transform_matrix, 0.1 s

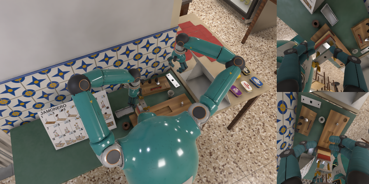R 390 -327 348, 1 1 -100, -91 -41 -1, 29, tips 0 -23 129, 12 23 131, -12 22 130. L 307 -10 298, 0 -1 -100, 70 -71 1, 38, tips 0 26 145, 12 -29 147, -12 -29 147. Base. Camera -312 234 1336, 53 -23 -82, -41 -91 -1
right matrix: 0.407 -0.913 0.009 0.390 -0.913 -0.407 0.009 -0.327 -0.005 -0.012 -1.000 0.348; gripper: 0.029; thumb: 0.000 -0.023 0.129; index: 0.012 0.023 0.131; middle: -0.012 0.022 0.130
left matrix: 0.712 0.703 0.000 0.307 0.703 -0.711 -0.010 -0.010 -0.006 0.007 -1.000 0.298; gripper: 0.038; thumb: 0.000 0.026 0.145; index: 0.012 -0.029 0.147; middle: -0.012 -0.029 0.147
base: 0.000 0.000 0.000

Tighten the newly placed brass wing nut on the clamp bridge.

right matrix: 0.407 -0.913 0.009 0.390 -0.913 -0.407 0.010 -0.327 -0.005 -0.012 -1.000 0.348; thumb: 0.000 -0.024 0.129; middle: -0.012 0.023 0.130
left matrix: 0.689 0.725 0.001 0.317 0.725 -0.689 -0.009 -0.017 -0.005 0.007 -1.000 0.297; gripper: 0.040; thumb: 0.000 0.029 0.145; middle: -0.012 -0.028 0.147
